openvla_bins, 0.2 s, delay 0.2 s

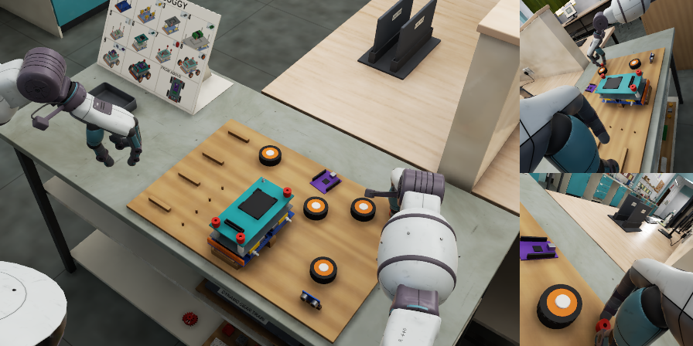R 332 89 1436, 0 65 76, 22 -74 63, 5, tips 21 37 154, 25 71 155, 9 54 80. L -309 -31 1292, -2 68 73, -99 7 -9, 14, tips 21 -34 153, 23 -82 155, 9 -55 93. Base. Camera 1905, 0 -69 -72

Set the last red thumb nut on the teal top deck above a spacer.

122 114 115 127 124 124 0 128 128 128 128 128 128 128 128 128 128 128 128 128 128 128 30 128 128 128 128 128 128 128 128 128 128 128 128
